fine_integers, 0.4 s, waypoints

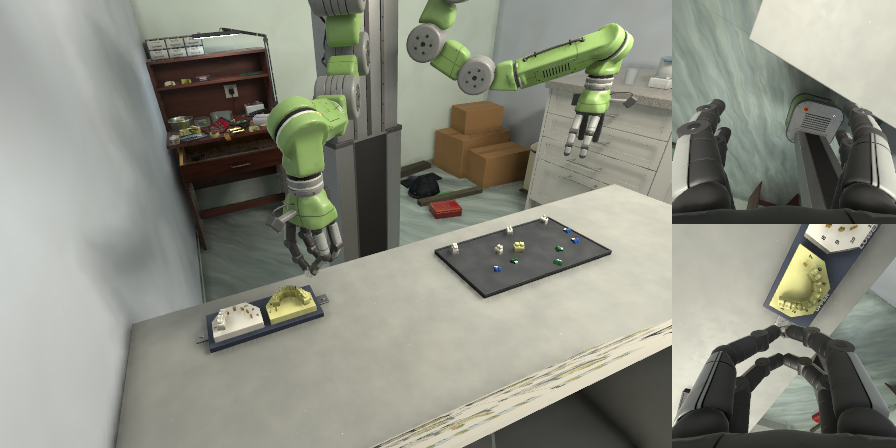R 341 -471 96, -1 1 -100, -96 -29 0, 5, tips 18 -11 145, 18 10 146, -18 5 144, -18 -7 144. L 399 380 122, 0 0 -100, 23 -97 0, 126, tips 18 74 147, 18 -74 147, -18 -74 147, -18 74 147. Base. Camera 843 -742 504, -73 47 -50, 57 81 -7
34108,-47132,9577,-25164,18721,166,542,1842,-1098,14548,1842,1043,14574,-1842,481,14366,-1842,-659,14408,39928,38028,12191,-31200,-3619,0,12610,1842,7399,14658,1842,-7408,14654,-1842,-7408,14654,-1842,7406,14654,0,0,0

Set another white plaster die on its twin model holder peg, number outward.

29534,-58309,8924,-26572,16977,80,0,1842,-192,14128,1842,-343,13913,-1842,-492,13895,-1842,296,13913,39936,38009,12201,-31188,-3615,0,12610,1842,7400,14657,1842,-7408,14653,-1842,-7408,14654,-1842,7407,14654,11,2,0
